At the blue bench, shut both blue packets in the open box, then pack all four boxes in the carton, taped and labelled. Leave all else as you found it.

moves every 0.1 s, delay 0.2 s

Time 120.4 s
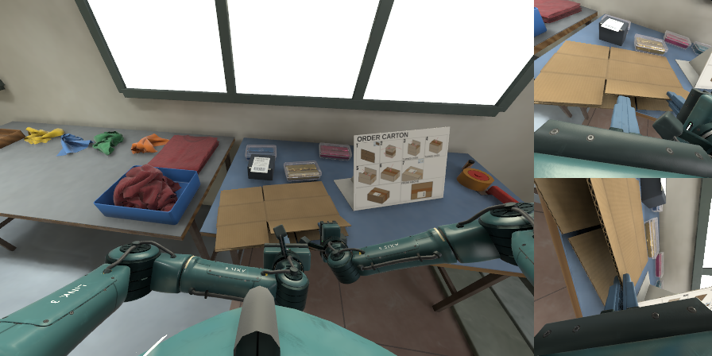C541 R545644351502549587495413549003e602569293 L512630330503551586600500497000e436594290 E498541

hold
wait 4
R500502501
hold
hold
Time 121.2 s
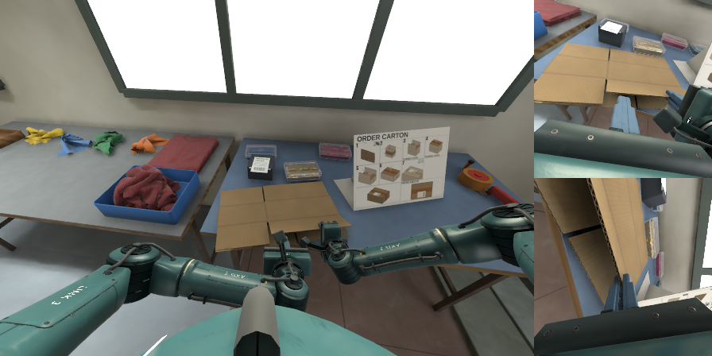C541 R545644351502549587495413549003e602569293 L512630330503550587600500497000e436595290 E498541

hold
L503521503
L506541507
L506545510e513509491
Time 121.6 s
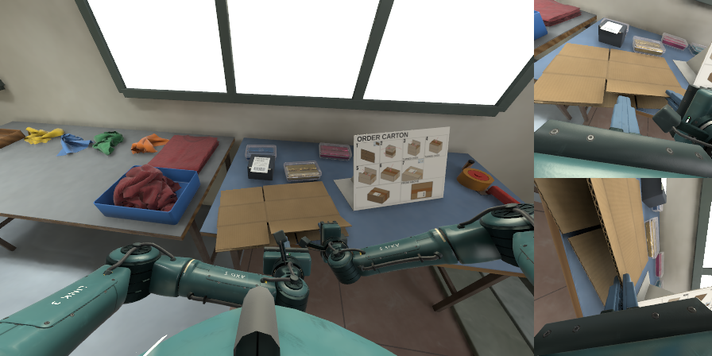C541 R545644351502549587495413549003e602569293 L512630330503550587600500497000e436595290 E498541

L505538513e512505495
L502524520e508501499
L499509525e503496504
L497502528e501493507
